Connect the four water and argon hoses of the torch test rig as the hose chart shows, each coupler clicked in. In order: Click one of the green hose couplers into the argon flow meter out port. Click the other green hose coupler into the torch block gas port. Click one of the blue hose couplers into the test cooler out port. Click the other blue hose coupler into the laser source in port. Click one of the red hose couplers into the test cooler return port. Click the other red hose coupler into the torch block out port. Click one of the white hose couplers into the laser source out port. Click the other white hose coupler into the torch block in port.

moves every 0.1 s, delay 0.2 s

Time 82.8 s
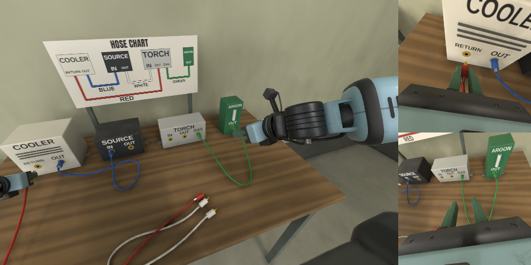C537 R536584357461564566586500551032e623520292 L345624347474560575595500532016e370572231 E481537

hold
hold
hold
hold
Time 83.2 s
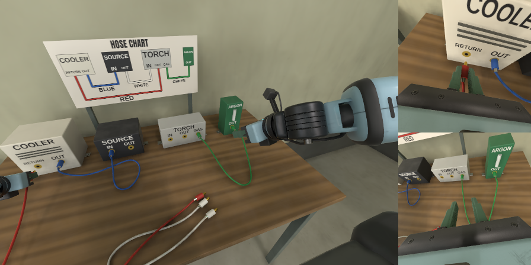C537 R536584357461564566586500551032e623520292 L345624347474560575595500532016e370572231 E481537

hold
hold
hold
L497501506
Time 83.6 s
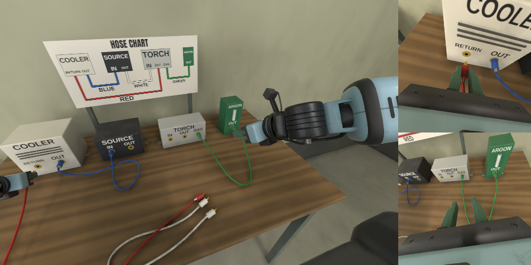C537 R536584357461564566586500551032e623520292 L345624347474560575595500532016e370572231 E481537

L494501513499500500500
L494501514
L496500512499500500500
L496500510
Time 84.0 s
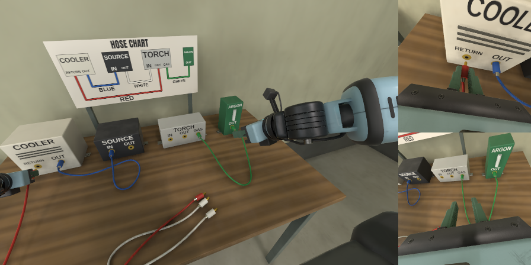C537 R536584357461564566586500551032e623520292 L344624350475561575595500532016e372573234 E481537

L496499510
L496500510
L495500511
L494500512
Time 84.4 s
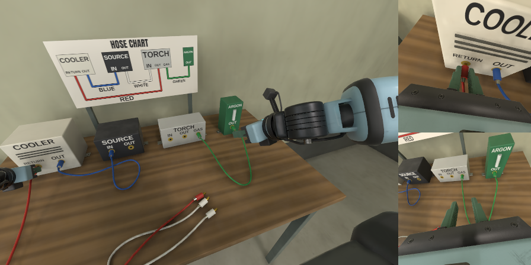C537 R536584357461564566586500551032e622520292 L342624354475562574595500531016e375572240 E481537

L493500514
hold
hold
L496499505
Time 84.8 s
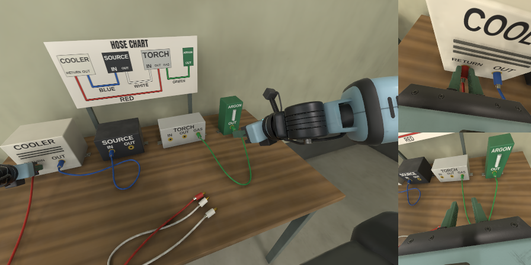C537 R536584358461564566586500551032e622520293 L341625357476563574595500531017e377573245 E481537

L498499501
L499499499
L500499498
L500499498
